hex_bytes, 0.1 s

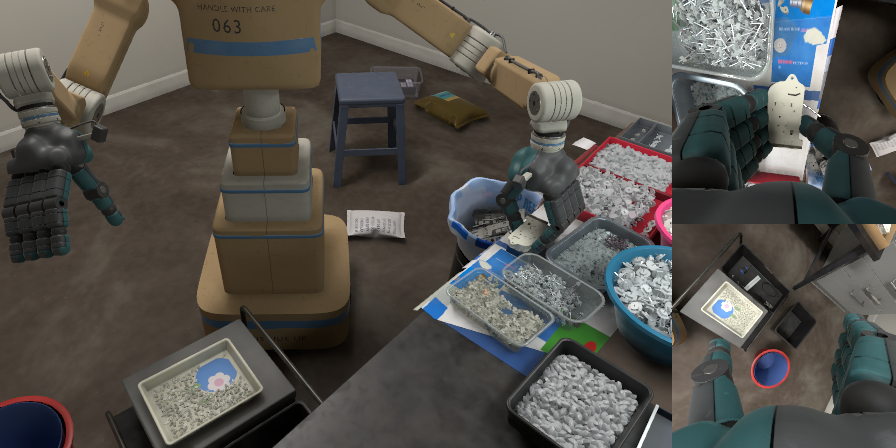R -449 584 707, 22 88 -43, -25 -37 -89, 156, tips 0 -96 181, 43 93 184, 14 93 184, -14 93 184, -43 93 184. L 405 690 836, 5 99 -14, -75 13 65, 36, tips 0 32 180, 43 -30 183, 14 -30 183, -14 -30 183, -43 -30 183. Camera 1457, 0 63 78, 100 0 0

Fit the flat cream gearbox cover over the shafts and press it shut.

800800800800800800000800800800800800800800800800800800800800800800800800800800800800DC7800800800800800800800800800800800800800800800
